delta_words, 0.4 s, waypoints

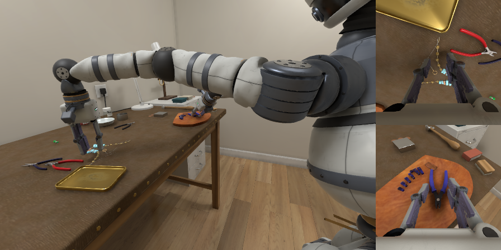R 38 216 891, -32 56 76, 89 -9 44, 43. L -324 213 505, -1 100 10, -99 1 -14, 36. Camera 260, -2 30 95, 100 6 0

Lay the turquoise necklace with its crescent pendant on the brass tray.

R up 5 near 2 tipaway 0 open 6 L down 2 away 1 tipnear 1
